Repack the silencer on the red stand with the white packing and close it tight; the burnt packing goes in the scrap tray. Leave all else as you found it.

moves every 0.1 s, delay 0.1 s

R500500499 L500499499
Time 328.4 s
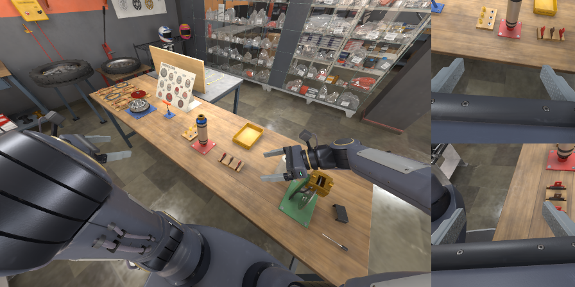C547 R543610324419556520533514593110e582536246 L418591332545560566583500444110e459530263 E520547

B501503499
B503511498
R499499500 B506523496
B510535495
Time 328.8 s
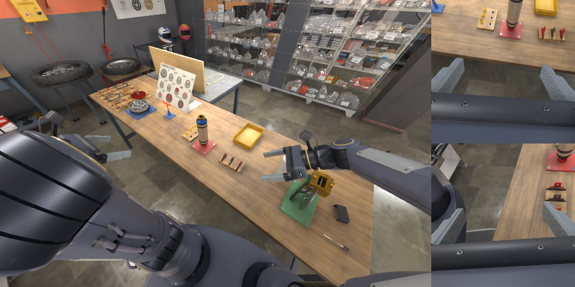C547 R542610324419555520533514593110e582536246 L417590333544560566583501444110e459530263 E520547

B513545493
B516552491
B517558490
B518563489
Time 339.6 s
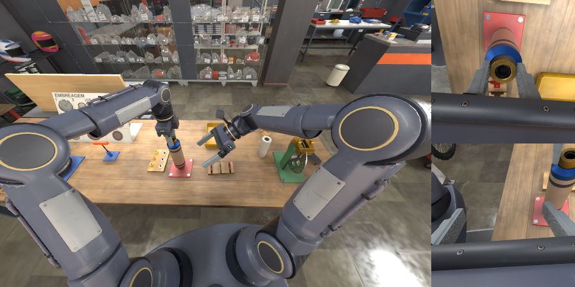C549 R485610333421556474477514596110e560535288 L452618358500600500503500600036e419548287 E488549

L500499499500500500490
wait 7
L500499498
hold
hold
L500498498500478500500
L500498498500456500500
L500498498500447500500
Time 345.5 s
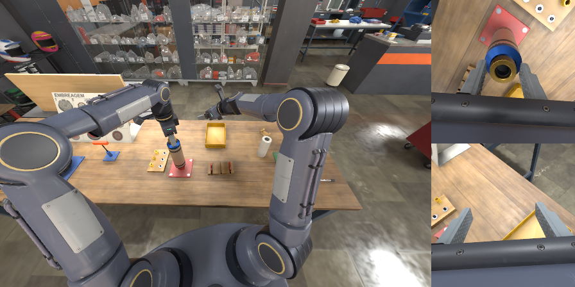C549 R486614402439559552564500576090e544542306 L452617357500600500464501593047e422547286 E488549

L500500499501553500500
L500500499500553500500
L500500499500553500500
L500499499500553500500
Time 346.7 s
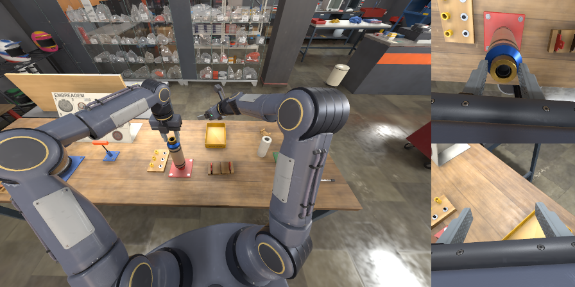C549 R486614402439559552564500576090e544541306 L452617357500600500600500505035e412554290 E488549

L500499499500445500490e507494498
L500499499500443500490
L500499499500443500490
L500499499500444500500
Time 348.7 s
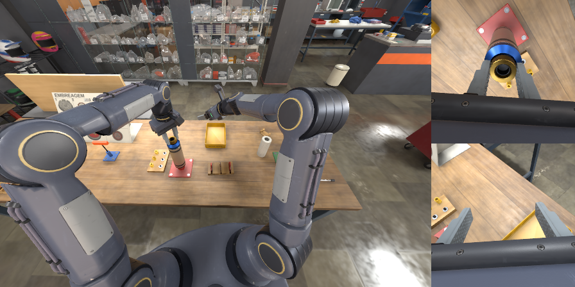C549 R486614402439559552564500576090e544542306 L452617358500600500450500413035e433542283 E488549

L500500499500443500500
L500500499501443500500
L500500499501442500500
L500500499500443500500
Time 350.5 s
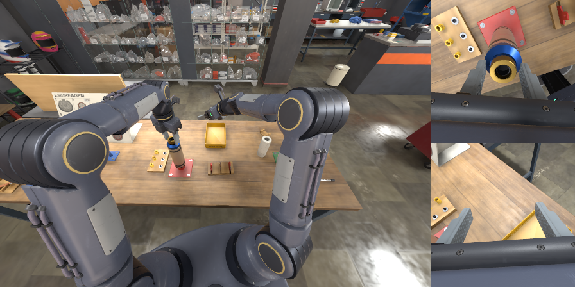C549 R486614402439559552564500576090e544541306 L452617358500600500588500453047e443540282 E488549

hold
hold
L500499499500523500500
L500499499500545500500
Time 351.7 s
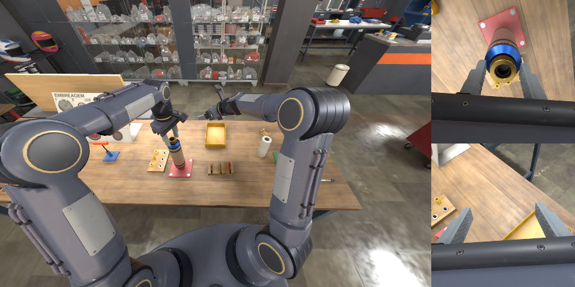C549 R486614402439559552564500576090e544541306 L452617358500600500437500423047e432542283 E488549

L500499499500556500500e486506505
L500499499500557500500
L499499499500555500500
L500499498500556500500
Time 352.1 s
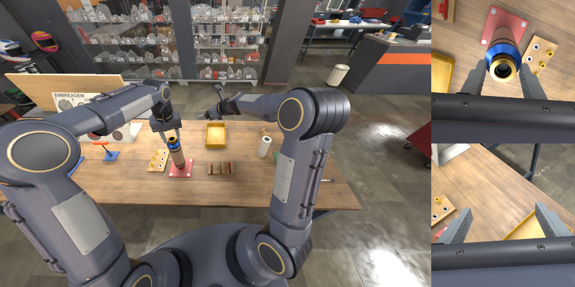C549 R486614402439559552564500576090e544541306 L452617358500600501400500494047e427544284 E488549

L500499499500556500500
L500500499500555500500
R500499499 L500500499500557500500
L500499499500556501500
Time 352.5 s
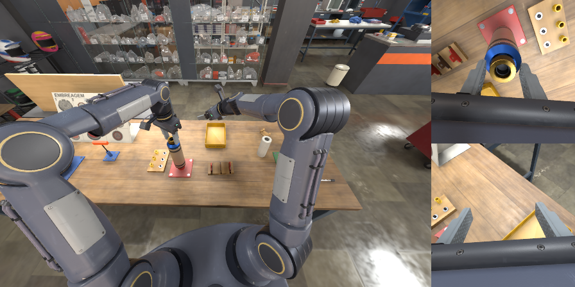C549 R486614402439559552564500576090e544541306 L452617358500600500421500561047e424545285 E488549

L501499499500556501500
L501499499500557500500
L500499499500556500500
L500499499500556500500
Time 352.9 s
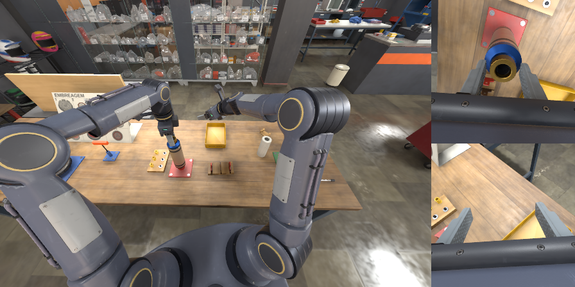C549 R486614402439559552564500576090e544541306 L452617358500600500502500600047e419548287 E488549

L500500499500555500500
L500500499500556500500
L500499498500557500500e488510506
L500499499500556500500
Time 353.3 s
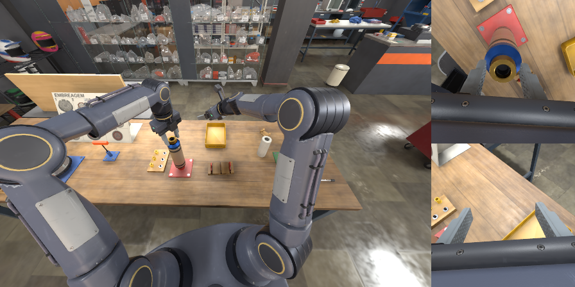C549 R486614402439559552564500576090e544541305 L452617357500600500574500567047e415551289 E488549

L500500499500557500500
L500499499500554500460
L500499499501536500460
L500499499501514500460
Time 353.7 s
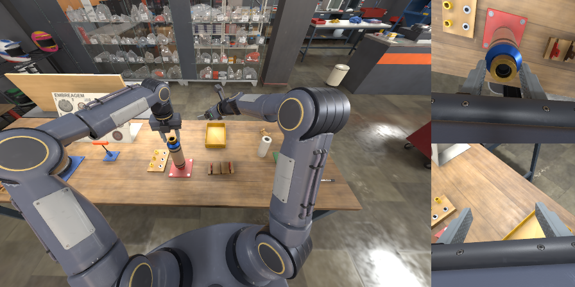C549 R486614402439559552564500576090e544541305 L452617357500600500600500505047e412554290 E488549

L500499499500484500500
L500499499500458500464
L500499499500444500500
L500499499500442500500
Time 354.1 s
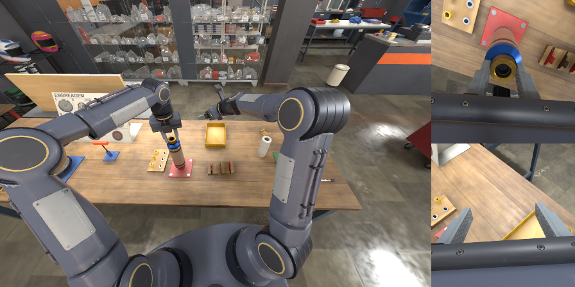C549 R486614402439559552564500576090e544541306 L452617358500600500589500546035e414552289 E488549

L500499499500443500500
L500499499500443500500
L500499499500442500500
L500499499500444500500
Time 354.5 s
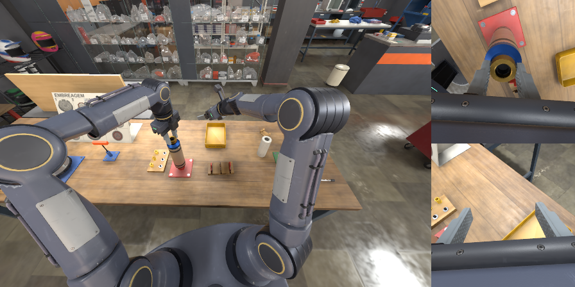C549 R486614402439559552564500576090e544541306 L452617358500600500534500594035e417550288 E488549

L500499499500444500500e507496498
L500499499500443500500
L500499499500442500500
L500499499501444500500
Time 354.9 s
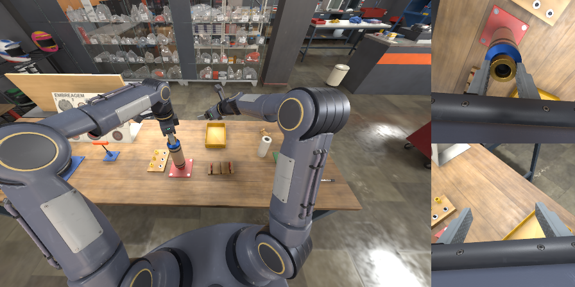C549 R486614402439559552564500576090e544541306 L452616358500600500454500589035e421547286 E488549

L500499499501444500500
L500499499500443500500
L500499499500444500500
L500499499501443500500
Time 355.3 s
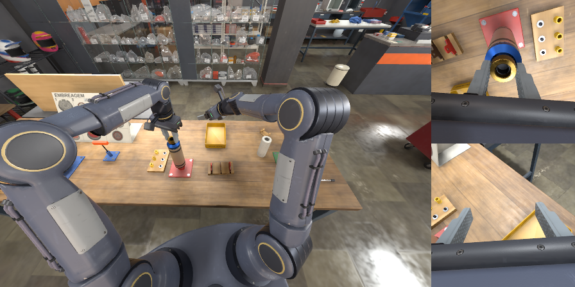C549 R486614402439559552564500576090e544541306 L452616358500600500401500516035e426544285 E488549

L500499499500443500500
L500500499500443500500
L500500499500443500500
L500500499500444500500
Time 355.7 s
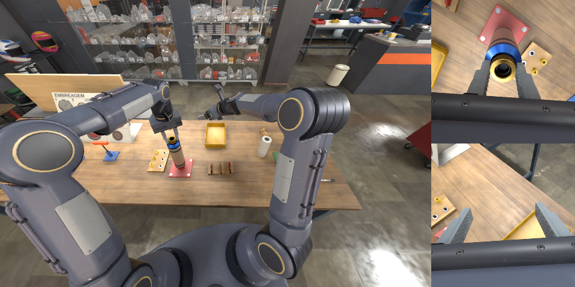C549 R486614402439559552564500576090e544541306 L452616358500600500416500446035e430543284 E488549

L500500499500444500500
L500500499500444500500
L500500499500443500500
L500500499500443500500e509498499
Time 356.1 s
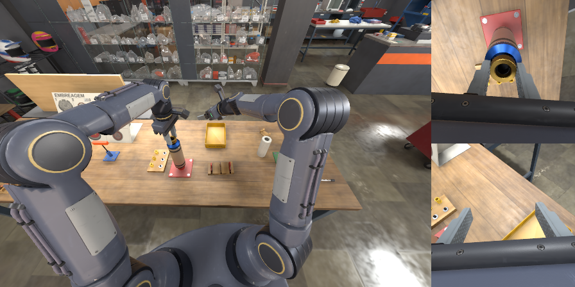C549 R486614402439559552564500576090e544541306 L452616358500600500493500400035e436541282 E488549

L500500499500443500500
L500500499500443500500
L500500499500443500500
L500500499500447500512
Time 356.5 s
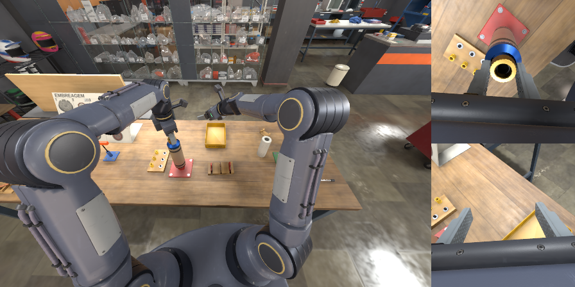C549 R486614402439559552564500576090e544541306 L452616358500600500561500421035e439540282 E488549

L500500499500464500500
L500500499500482500500
L500499499500494500500
hold
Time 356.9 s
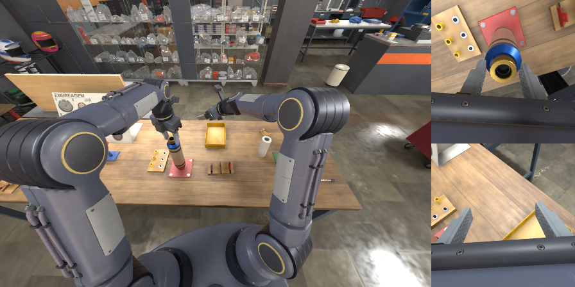C549 R486614402439559552564500576090e544541306 L452616358500600500590500456047e443540281 E488549

hold
hold
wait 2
L500500499500523500500
L500500499500546500500
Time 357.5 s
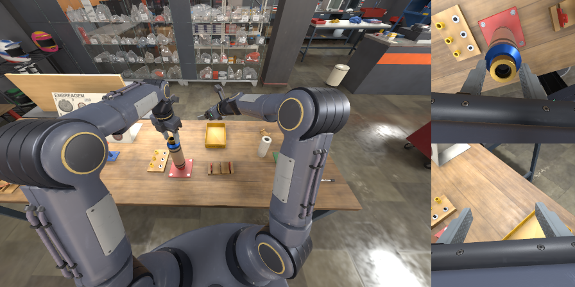C549 R486614402439559552564500576090e544541306 L452616358500600500583500445047e442540282 E488549

L499499499500555500500
L499499498500555500500
L500499498500556500500
L500499499500556500500
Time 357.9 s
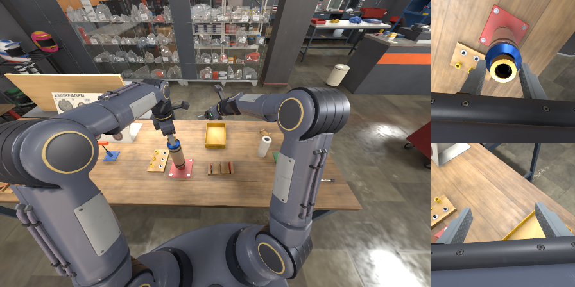C549 R486614402439559552564500576090e544541306 L452616357500600500527500404047e438540282 E488549

L500499499500557500500
L500500499500557500500
L500500499500556500500
L500499499500556500500
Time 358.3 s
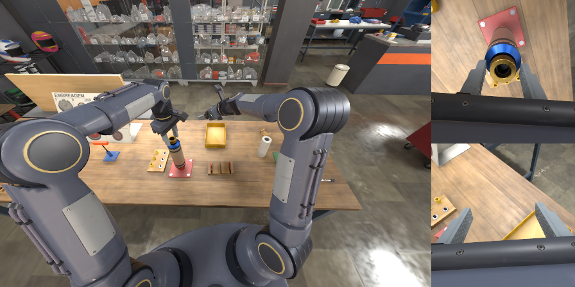C549 R486614402439559552564500576090e544541306 L452616357500600500439500421047e432542283 E488549

L500499499500557500500
L500500499500557500500
L500500499500556500500e486507505
L500499499500557500500
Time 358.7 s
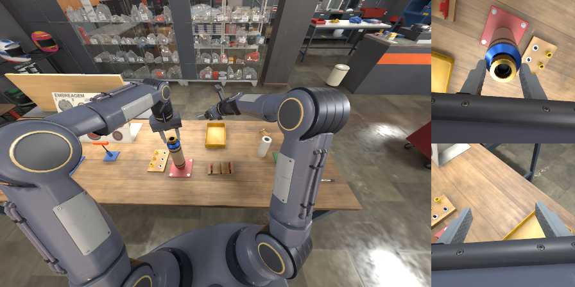C549 R486614402439559552564500576090e544541306 L452616358500600500400500492047e427544284 E488549

L500499499500556500500
L500499499500556500500
L500500498500556500500
L500500499500557500500
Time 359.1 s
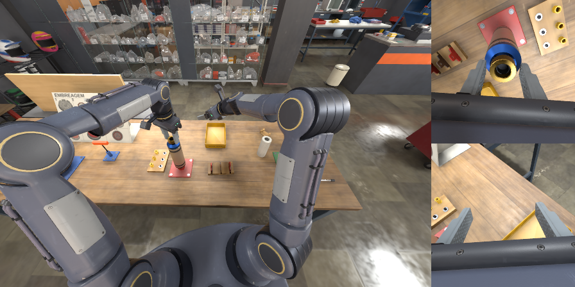C549 R486614402439559552564500576090e544541306 L452616358500600500420500559047e424545285 E488549

L500500499500557500500
L500499499500556500500
L500499499500557500500
L500499499500557500500
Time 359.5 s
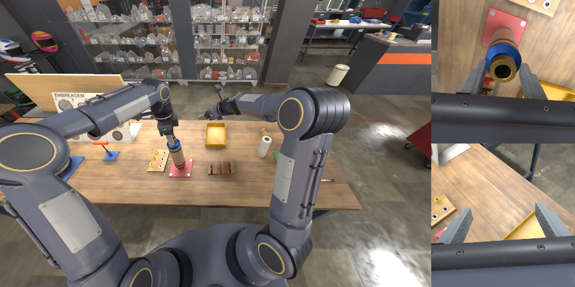C549 R486614402439559552564500576090e544541306 L452616357500600500501500600047e419548287 E488549

L501500499501556500500
L500500499501556500500
L500499499500557500500
L500499499500556500500
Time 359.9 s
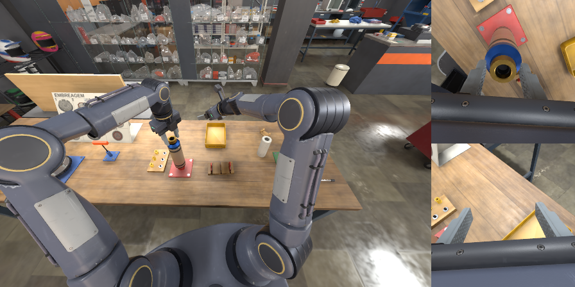C549 R486614402439559552564500576090e544541306 L452616358500600500575500567047e415551289 E488549

L500499499500556500500
L500500498500554501460e490511506
L501499499500537500460
L500500499500515500460
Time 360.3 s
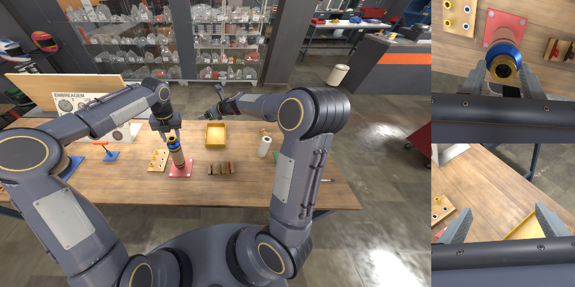C549 R486614402439559552564500576090e544541305 L452616357500600500600500502047e411555290 E488549

L500499499500484500500
L500499499500458500461
L500499499501445500500
L500499499501442500500
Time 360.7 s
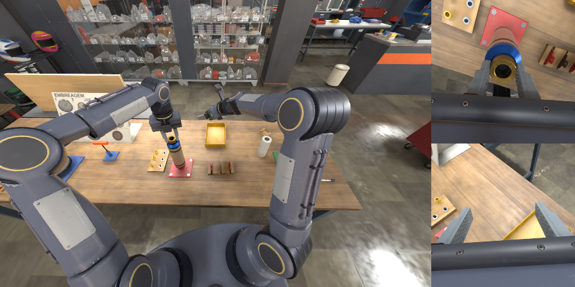C549 R486614402439559552564500576090e544541305 L452616358500600500589500546035e413552289 E488549

L500499499500443500500
L500499499500443500500
L500499499500442500500
L500499499500443500500
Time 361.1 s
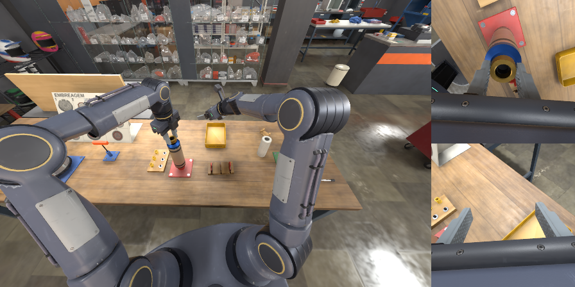C549 R486614402439559552564500576090e544541305 L452616358500600500524500597035e418549287 E488549

L500499499500444500500
L500499499500444500500
L500499499501443500500
L500499499501443500500
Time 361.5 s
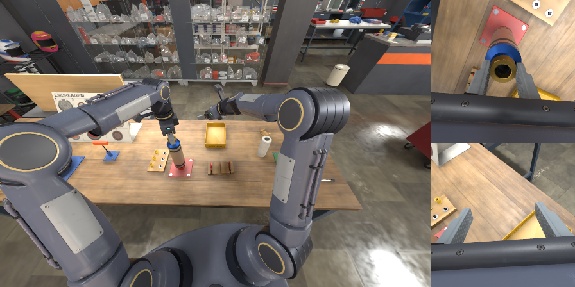C549 R486614402439559552564500576090e544541306 L452616358500600500446500584035e422546286 E488549

L500499499500443500500e507496499
L500499499501442500500
L500499499501443500500
L500499499500444500500
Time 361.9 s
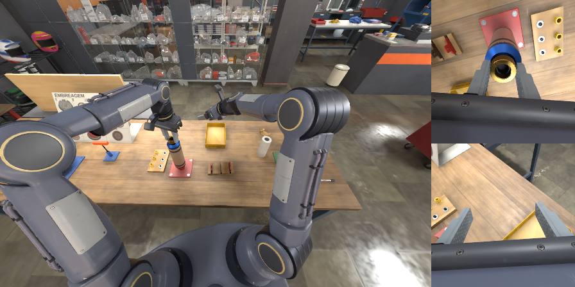C549 R486614402439559552564500577090e544541306 L452616357500600500401500516035e426544284 E488549

L500499499500443500500
L500499499500444500500
L500499499500443500500
L500499499500444500500
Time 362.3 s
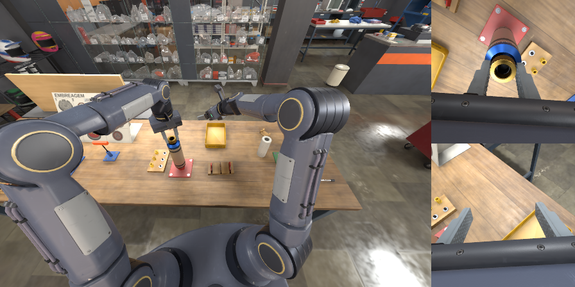C549 R486614402439559552564500576090e544541306 L452616358500600500415500447035e429543284 E488549

L500499499500443500500
L500499499501444500500
L500499499500443500500
L500499499500444500500
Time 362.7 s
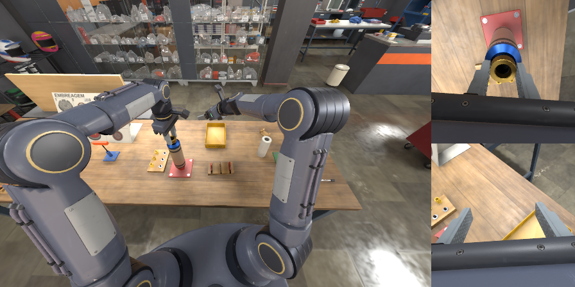C549 R486614402439559552564500576090e544541306 L452616357500600500483500401035e434541282 E488549

L500499499501444500500
L500499499500444500500
L500499499500444500500
L500499499500446500512e509500499
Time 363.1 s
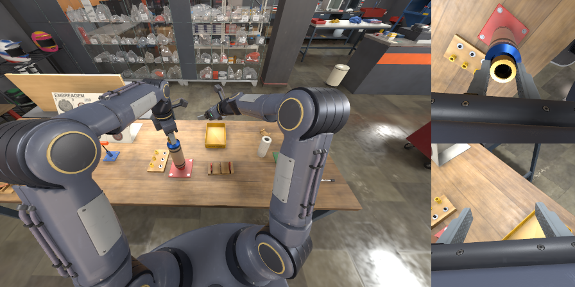C549 R486614402439559552564500576090e544541306 L452616358500600500568500427035e441540282 E488549

L500500499500462500500
L500500499500481500500
L500500499500494500500
hold
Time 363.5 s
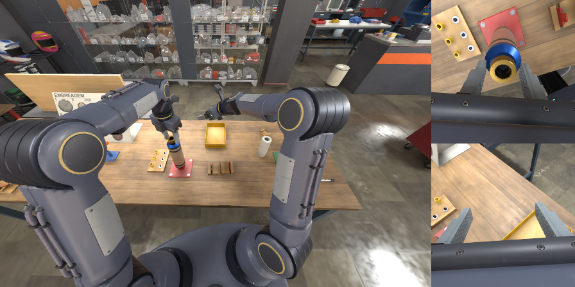C549 R486614402439559552564500576090e544541306 L452616358500600500590500456047e443540281 E488549

hold
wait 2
L500499498500522500500
L500499498500544500500
L499499499500553500500
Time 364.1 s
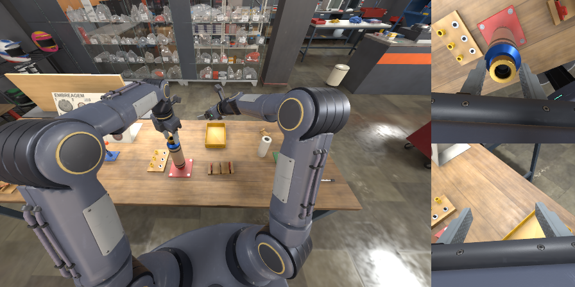C549 R486614402439559552564500576090e544541306 L452616357500600500579500438047e442540281 E488549

L499499499500553500500
L500499499501553500500
L500499499500554500500
L500500499500553500500
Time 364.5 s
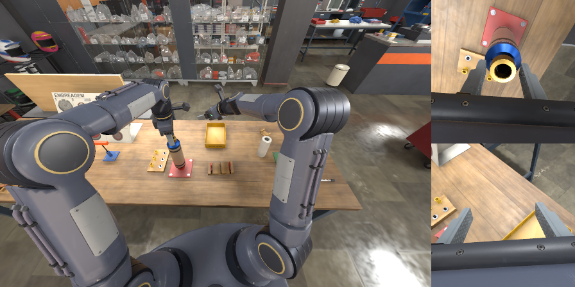C549 R486614402439559552564500576090e544541306 L452616357500600500513500401047e437541282 E488549

L500500499500554500500
L500499499500553500500
L500499499500553500500
L500499499500553500500
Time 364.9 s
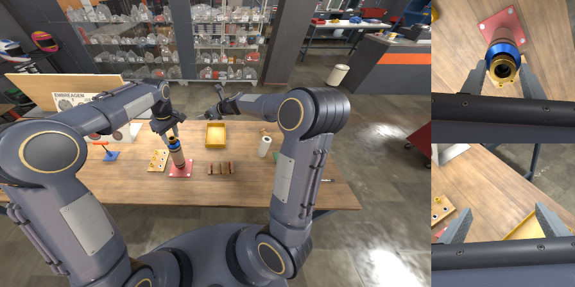C549 R486614402439559552564500576090e544541306 L452616358500600500431500427047e431542283 E488549

L500500499500553500500
L500499499500554500500
L500499499500553500500
L500499499500554500500
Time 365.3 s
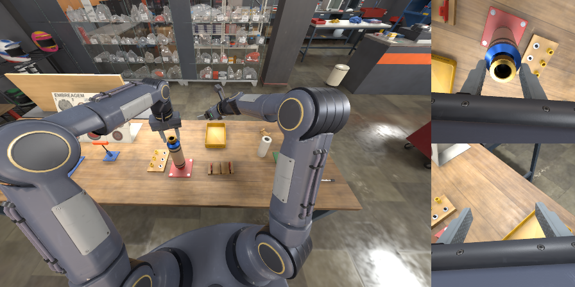C549 R486614402439559552564500576090e544541306 L452616358500600500400500497047e427544284 E488549

L500500499500553500500
L500500499500553500500
L500500498500553501500
L500499498500554501500
